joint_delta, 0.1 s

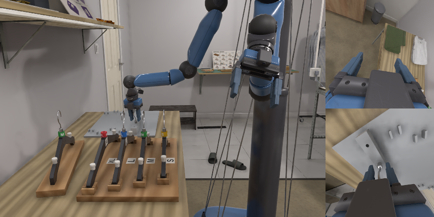R joints 14 17 69 -11 -90 -70, 498 -365 79, -11 -16 -98, 83 -56 0, 35. L joints 52 0 140 0 -100 25, 335 539 377, 40 50 -77, 91 -31 27, 94. Torso joints 828. Base. Camera 731 1122 528, -25 -93 -25, -96 26 -2

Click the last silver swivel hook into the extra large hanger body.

R500500500500500500465 B500500500
